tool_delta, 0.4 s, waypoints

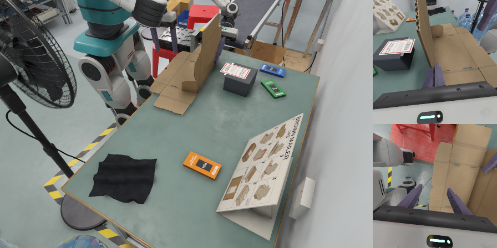R -93 572 963, 10 99 -5, 90 -11 -41, 83. L 137 627 960, -34 58 -74, -91 -1 41, 2. Base. Camera 1390, 0 75 66, 100 0 0

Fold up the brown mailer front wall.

R515517554506500500511 L495500503500499500498 B500500500
